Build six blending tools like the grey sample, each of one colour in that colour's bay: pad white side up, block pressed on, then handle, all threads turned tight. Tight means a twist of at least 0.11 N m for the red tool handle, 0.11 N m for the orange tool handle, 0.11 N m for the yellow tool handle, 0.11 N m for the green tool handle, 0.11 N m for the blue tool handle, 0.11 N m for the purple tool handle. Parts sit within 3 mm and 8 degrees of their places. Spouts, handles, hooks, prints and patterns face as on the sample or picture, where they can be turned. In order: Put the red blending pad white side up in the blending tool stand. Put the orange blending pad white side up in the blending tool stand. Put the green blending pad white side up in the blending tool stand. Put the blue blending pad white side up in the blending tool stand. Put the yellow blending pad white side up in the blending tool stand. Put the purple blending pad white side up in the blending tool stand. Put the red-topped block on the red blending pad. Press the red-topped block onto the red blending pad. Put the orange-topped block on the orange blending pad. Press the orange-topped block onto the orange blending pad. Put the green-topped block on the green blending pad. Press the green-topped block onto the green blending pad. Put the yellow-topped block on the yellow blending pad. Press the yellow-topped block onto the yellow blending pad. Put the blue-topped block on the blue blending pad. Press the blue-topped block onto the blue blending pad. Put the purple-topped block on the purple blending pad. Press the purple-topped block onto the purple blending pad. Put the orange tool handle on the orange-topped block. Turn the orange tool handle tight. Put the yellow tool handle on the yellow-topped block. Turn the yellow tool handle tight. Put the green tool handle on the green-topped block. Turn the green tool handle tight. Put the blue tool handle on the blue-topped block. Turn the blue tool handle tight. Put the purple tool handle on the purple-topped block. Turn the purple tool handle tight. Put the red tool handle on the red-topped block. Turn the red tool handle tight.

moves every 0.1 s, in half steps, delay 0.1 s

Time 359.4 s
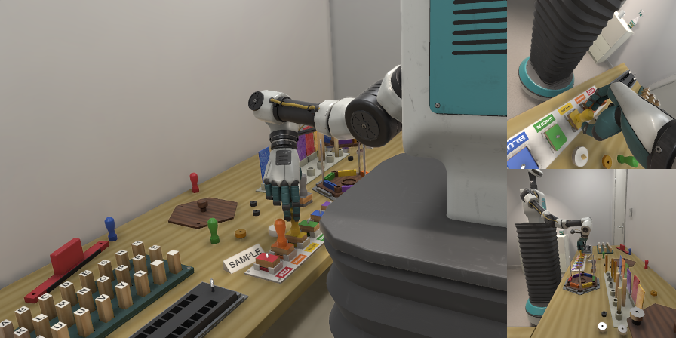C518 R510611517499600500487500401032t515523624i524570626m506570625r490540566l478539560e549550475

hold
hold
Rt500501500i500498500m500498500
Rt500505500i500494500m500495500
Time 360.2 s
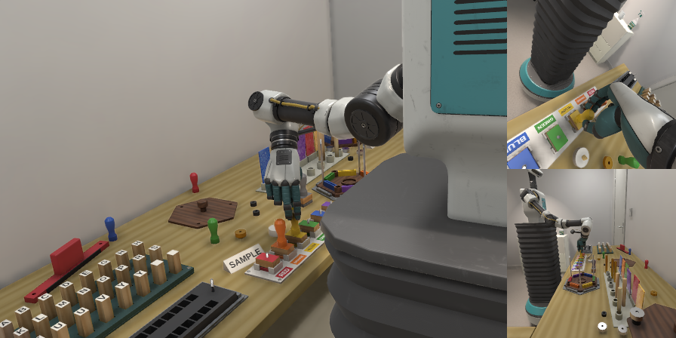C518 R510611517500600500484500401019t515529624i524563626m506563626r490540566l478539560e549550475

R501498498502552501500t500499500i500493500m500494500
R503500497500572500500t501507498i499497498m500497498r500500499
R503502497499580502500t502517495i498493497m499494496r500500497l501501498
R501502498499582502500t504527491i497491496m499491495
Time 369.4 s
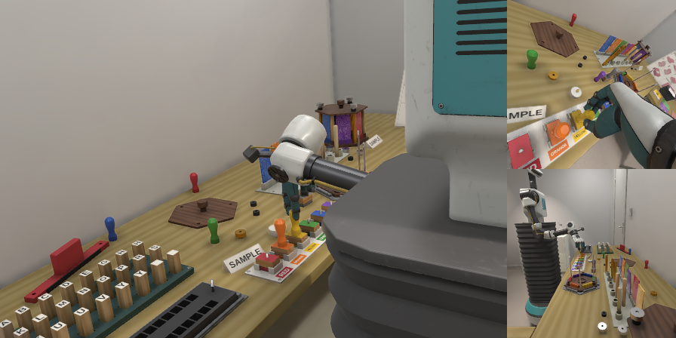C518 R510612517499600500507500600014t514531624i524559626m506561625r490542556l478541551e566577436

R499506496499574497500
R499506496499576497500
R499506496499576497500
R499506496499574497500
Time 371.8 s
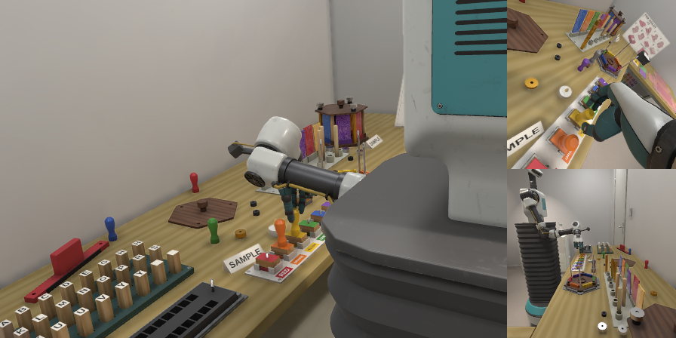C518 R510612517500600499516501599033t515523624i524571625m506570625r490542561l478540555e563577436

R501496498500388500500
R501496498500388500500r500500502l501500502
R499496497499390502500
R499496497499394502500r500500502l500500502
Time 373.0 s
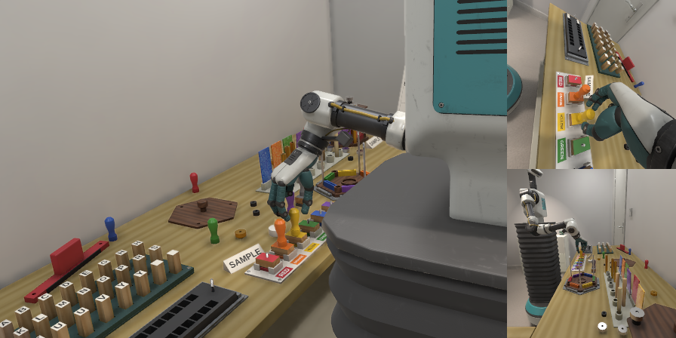C518 R511612517501600501411501454032t515523624i524571626m506570625r490540566l479539560e584563469

R499494497500388500500
R499494497498390499500
R499494496498404499500
R500492494499440497500
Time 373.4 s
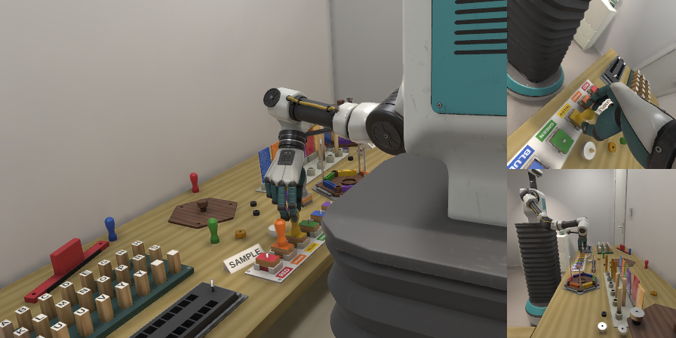C518 R510612517499600500477500403032t515523624i524571626m506570625r490540566l479539560e552552475

hold
R504494495501496498500
hold
R501496496
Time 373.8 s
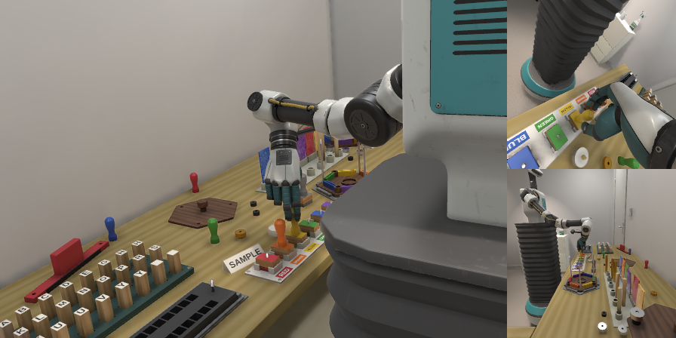C518 R510611517500600500487500401032t515523624i524571626m506570625r490540566l479539560e549550475

Rt500504500i500494500m500496500
R499496497500502500500
R501496496500504500500t500504500i500494500m500496500
R503496497500506500500t500504500i500494500m500496500
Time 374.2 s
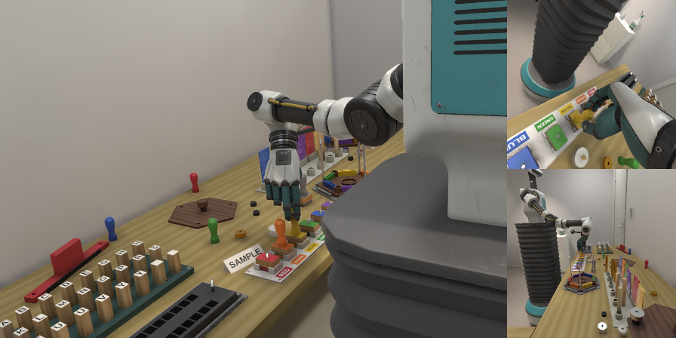C518 R510611517500600500486500401025t515526624i524566626m506567625r490540566l479539560e549550475

R503496497i500494500m500496500
R501496496500504500500t500504500i500494500m500496500
R499498496500504500500t500499500i500499499m500495500
R501500498500506500500
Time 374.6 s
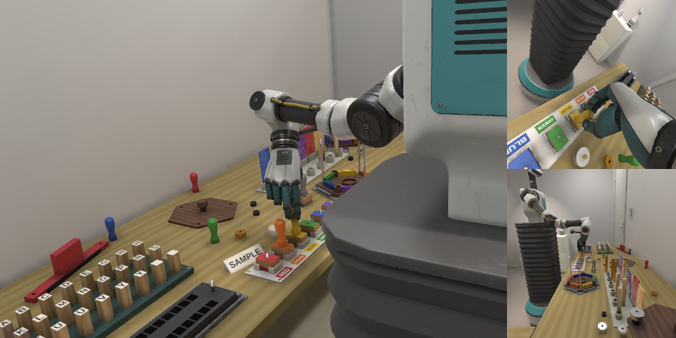C518 R510611517500600500483500402018t515528625i524561626m506562625r490540566l479539560e550551475

R501500498500512500500m500495500
R501502498500536500500t501507498i499496499m500499499
R501502496502562501500t502518495i499491498m500495497r500500498l500500498
R503502497500574500500t503526491i498487496m500491495r500500497
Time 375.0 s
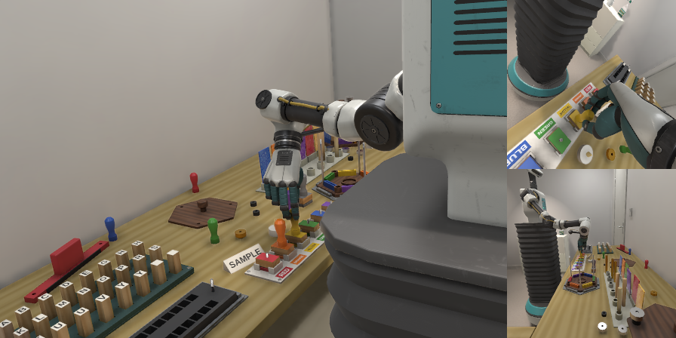C518 R510612517500600500465500406017t515528624i524561625m506560625r490540566l479539560e554552475

R503500497500576500500t503525491i498486495m500489495l501500497
R503502497500578500500r500500497
R501502496500578500500r500500497l501501498
R501502496500578500500t505524492r500500497l500500498
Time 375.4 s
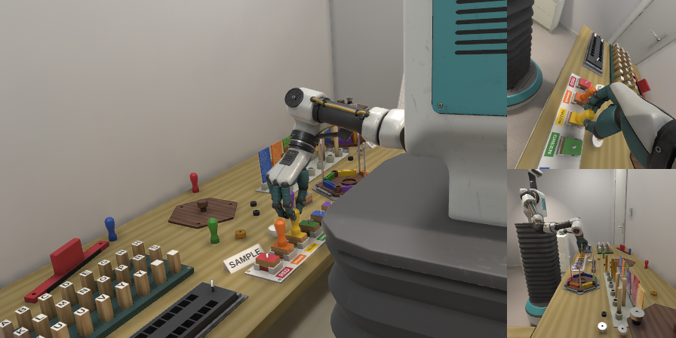C518 R510612517501600500417500444014t513531623i525559625m507560625r491540562l479540556e577561471

R501504496500576500500t506524492r500500497l500500498
R503504497500576500500
R501504496500578500500r500501497l500501498
R502506494500578500500
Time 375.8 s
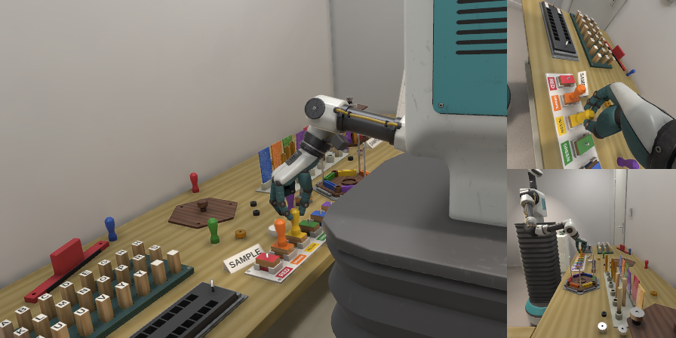C518 R510612517500600500400500495014t513531624i525559625m507560625r491540559l479540554e590566464

R502506494500578500500
R501504496500578500500t507524492m499488495r499501499l500501498
R501506496501578498500
R501506496501578498500
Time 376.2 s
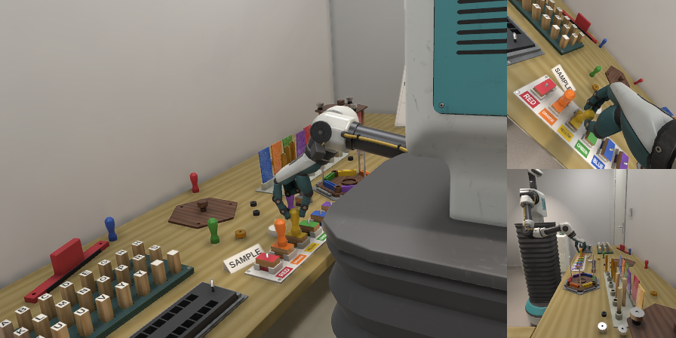C518 R510612517500600500413500549014t512531624i525559625m507561625r490541557l478541552e591572453

R499506496501572498500t509524492m499487494r500501499
R501506496501554498500
R500498500500476500500t512524492r500501499
R500498500
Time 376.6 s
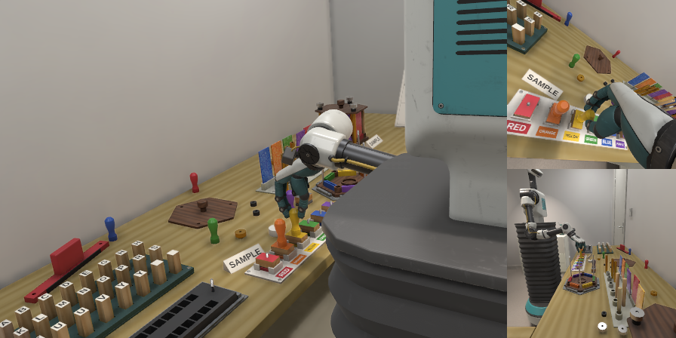C518 R510612517499600500433500575013t509531623i525558625m507561625r490542556l478542551e585576445

Rt513524491i496489496r500501499
hold
hold
R497500497500506500500
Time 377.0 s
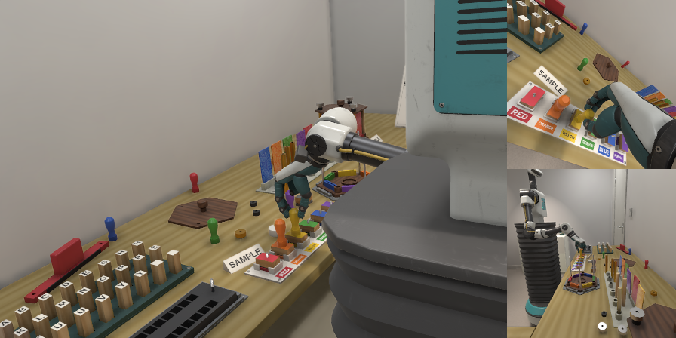C518 R510612517499600500421499561014t514531624i524560625m507560625r490543556l478542551e589574450

R499502497498518499500
R501502498499522497500
hold
Rt512524491i497486495
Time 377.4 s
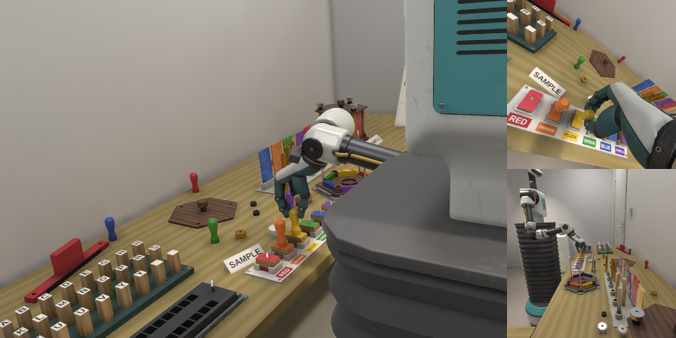C518 R510612517500600500427500569014t512531624i524559625m507561625r490543556l478542551e586575448

R501502498500502500500
Rt513525491i497487495
hold
R499506497
R499512496t514525490m498486493
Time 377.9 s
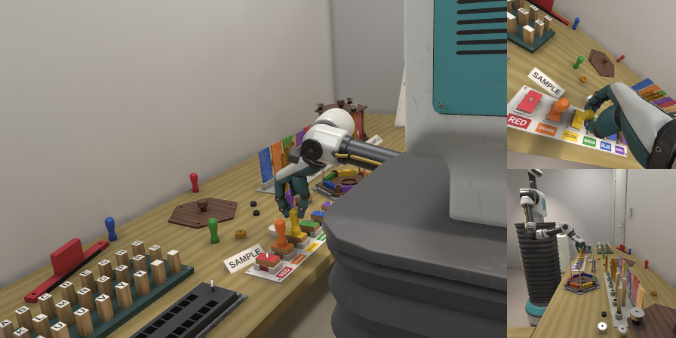C518 R510612517499600500427500569014t512531624i524559625m507561625r490543556l478542551e587575447

R502514494
R502518494498500499500
R502518494499498497500
R502520494499496497500t516525490m499487494
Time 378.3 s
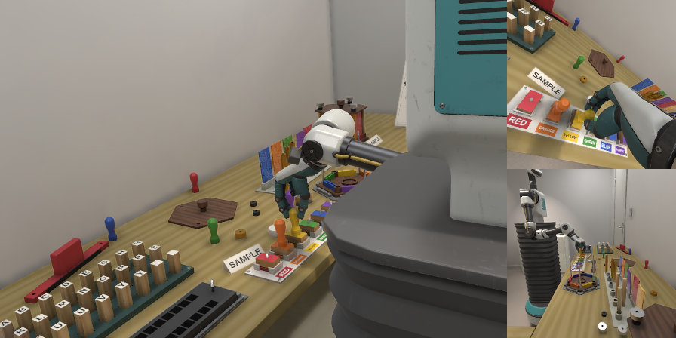C518 R510612517499600500427499568014t512531624i524559625m506560624r490543556l478542551e587575447

R502522494499496497500
R502522494496496499500t505524492m499489496
hold
hold
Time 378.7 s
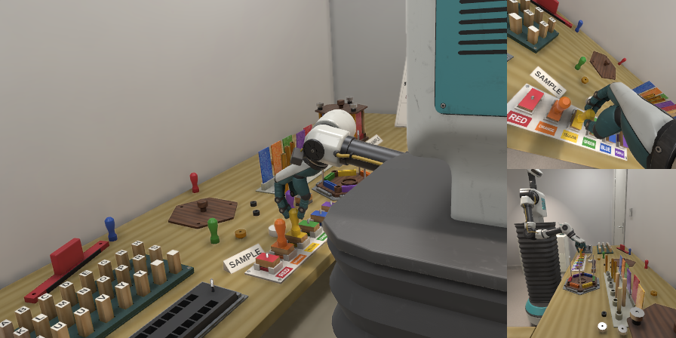C518 R510612517499600501424499565014t512531623i524559625m506560624r490543556l478542551e587574448

hold
R503516497t505518495i498491497m500492497
R503512497t502506499i500497499m500497499
R501508498t500499500i500501500m500501500
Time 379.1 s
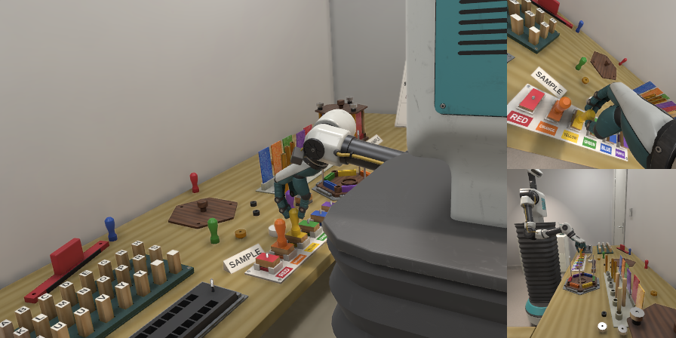C518 R510612517499600500424499565014t510530623i524559625m505561625r490543556l478542551e587574448

R501504498t500497500i500503500m500503500
R501502496499500497500t500495500i500505500m500505500
R501498498t503489500i501515500m500513500r500498504l500500503
R501486498t504491501i500516500m501512501r500499503l500499503
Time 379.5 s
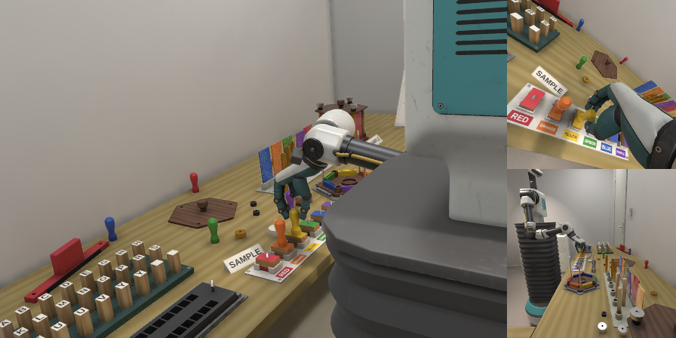C518 R510613517500600499424501566027t510524624i524566625m505567625r490542556l478541551e587574448

R499472497t504495501i499510500m501507501r500498507l501498506
R499462497i499502500r500499504l500499504
R498458499499500497500i500498500
R498464499t501501500r500500502l500500502
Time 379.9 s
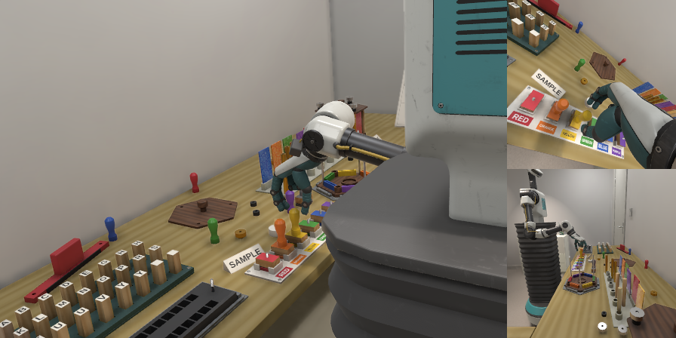C518 R510606516501600499424501566040t514519624i524575625m506574626r490540562l478540557e587574450

R498474499
Rr500500502
R499492497r500500502l501500501
hold
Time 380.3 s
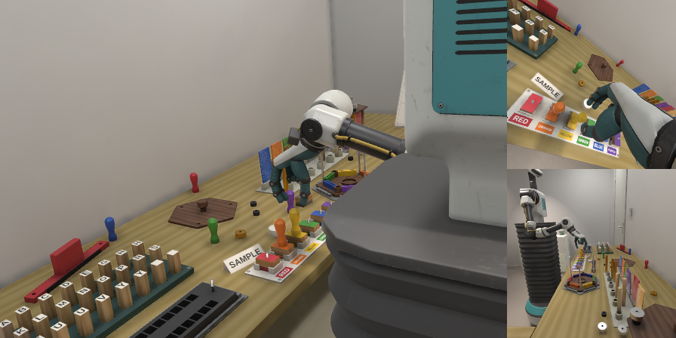C518 R510603517501600498425502566039t515520624i524574625m506574626r490540565l478540559e587573451

hold
Rl500499501
hold
R498498499
R497500501
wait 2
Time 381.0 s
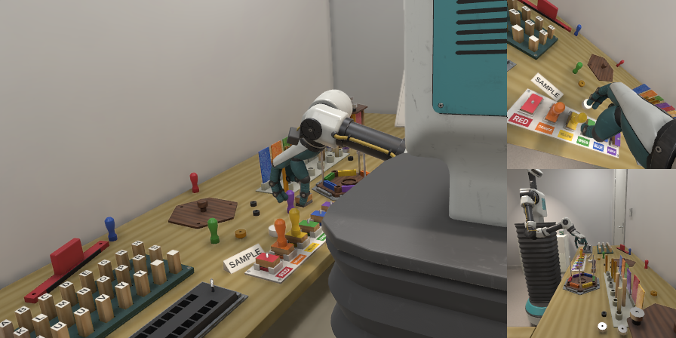C518 R510603517501600498424502566039t515520624i524574625m506574626r490540566l479539560e587573452

hold
R499476497
R492458499
R462456510502498501500
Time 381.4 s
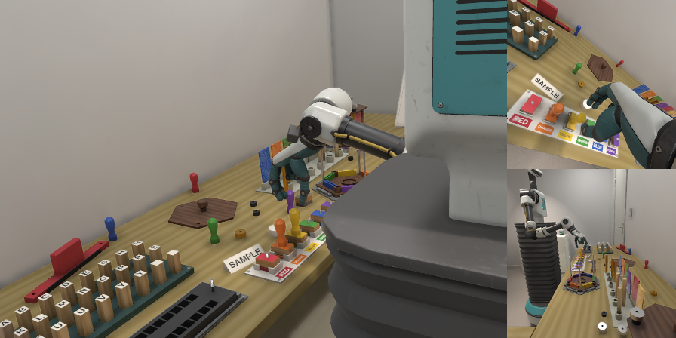C518 R509599517501600499425502566039t515520624i524574625m506574626r490540566l479539560e586572453

R429474519502496501500
R408492525
R401504526500496500500
R403512529502496501500
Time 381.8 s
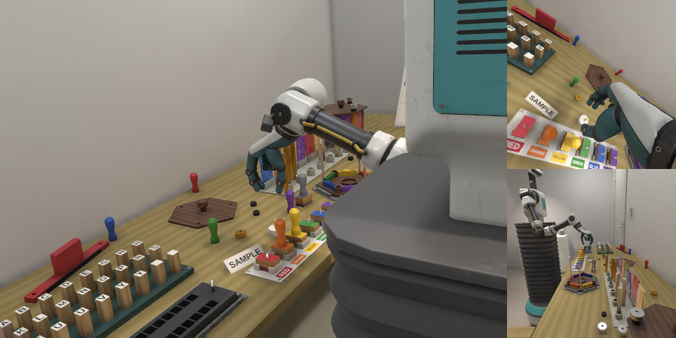C518 R492597522501600499423502564039t515520624i524574625m506574626r490540566l479539560e565571454

R405514528502496501500
R406518526502496501500
R408520527503496503500
R417532524503496503500
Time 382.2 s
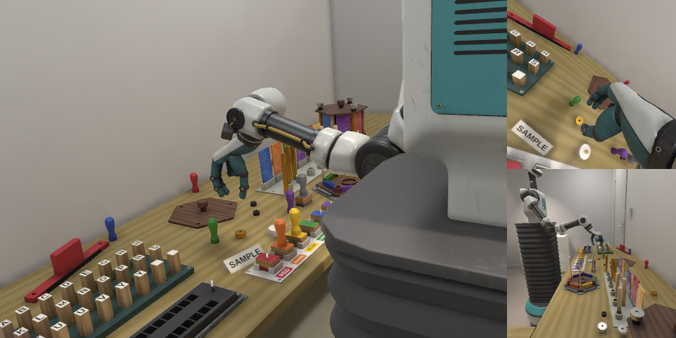C518 R472602529500600499421501561039t515520624i524574625m506574626r490540566l479539560e545563456

R432542518
R461544509
R489538502502500501500
R503524499
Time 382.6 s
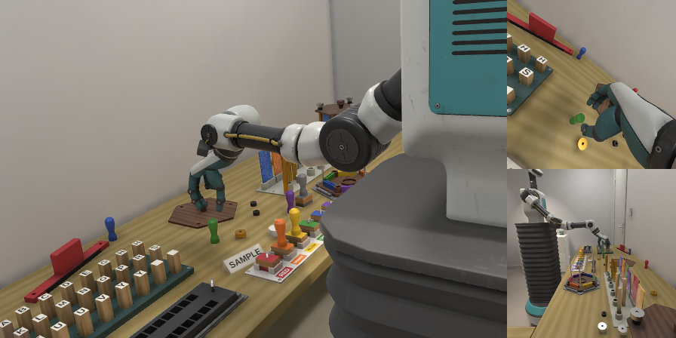C518 R462611532500600499420501560039t515520624i524574625m506574626r490540566l479539560e535555459

R503508499
hold
hold
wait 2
R501496496
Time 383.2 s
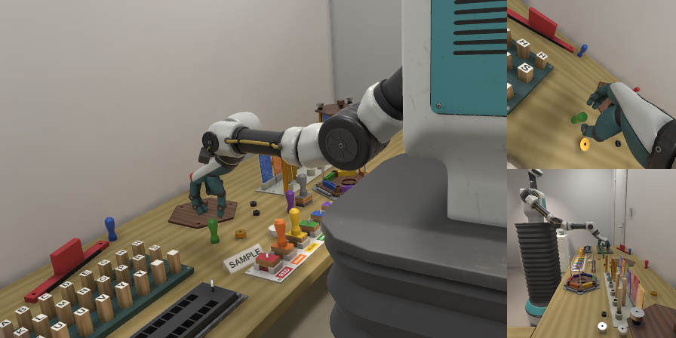C518 R463612532500600500420500560039t515520624i524574625m506574626r490540566l479539560e535555459

hold
R503494497
hold
R501496496
hold
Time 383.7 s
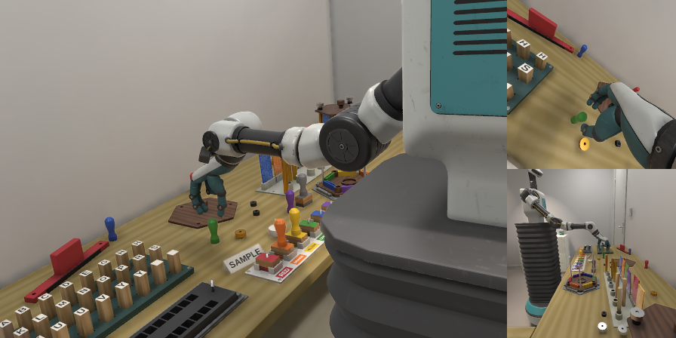C518 R463612532500600500420500560039t515520624i524574625m506574626r490540566l479539560e536555459

R501500496
R501508498
R501518498
R499522497
R499524497
